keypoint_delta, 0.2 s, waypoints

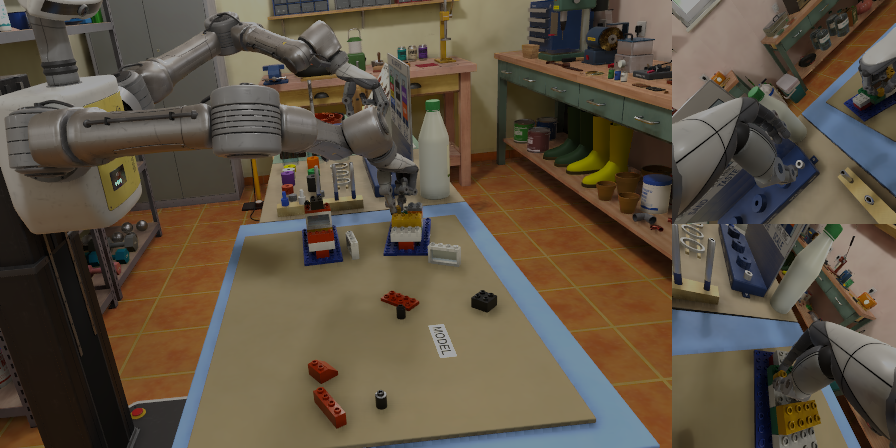R 98 446 1179, 0 100 0, 65 -1 76, 3, tips 16 38 134, 17 64 135, 7 49 68, -11 47 60. L 50 292 1446, 0 100 0, -99 0 17, 44, tips 14 -21 134, 26 -81 135, 7 -81 135, -11 -44 71. Base. Camera 520, -4 37 93, 100 9 0

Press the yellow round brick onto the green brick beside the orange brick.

R500501500497500496503500503t500499500i500502500m500500500r500500500 L500500500504499499496499500t500501500i500499500r500500499 B500500500
